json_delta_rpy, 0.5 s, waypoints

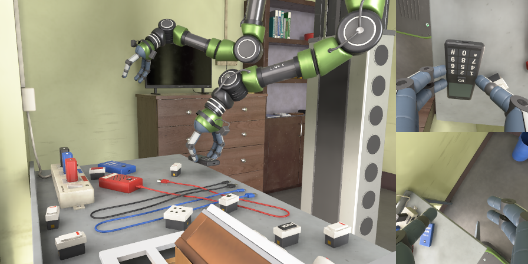R 507 -488 1030, 43 -26 -86, -73 -66 -16, 75, tips 0 -47 146, 12 46 146, -12 45 146. L 389 -71 779, 3 -24 -97, 99 13 0, 41, tips 0 28 144, 12 -30 146, -12 -29 146. Base. Camera 796 774 1003, -41 -90 -16, -91 42 0

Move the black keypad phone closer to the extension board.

{"right": {"position": {"x": -0.1, "y": 0.2, "z": 0.1}, "thumb": {"thumb_x": 0.0, "thumb_y": -0.4, "thumb_z": -0.1}, "index": {"index_x": 0.0, "index_y": -0.3, "index_z": 0.0}, "middle": {"middle_x": 0.0, "middle_y": 1.0, "middle_z": -0.1}}, "left": {"position": {"x": -4.5, "y": -18.3, "z": -38.8}, "rotation": {"roll": -1.0, "pitch": 0.0, "yaw": -3.7}, "grip": 0.21, "thumb": {"thumb_x": 0.0, "thumb_y": -21.0, "thumb_z": -6.5}, "index": {"index_x": 0.0, "index_y": 19.4, "index_z": -5.2}, "middle": {"middle_x": 0.0, "middle_y": 18.3, "middle_z": -5.0}}, "base": {"forward": 0.0, "left": -0.1, "turn_left": 0.0}}
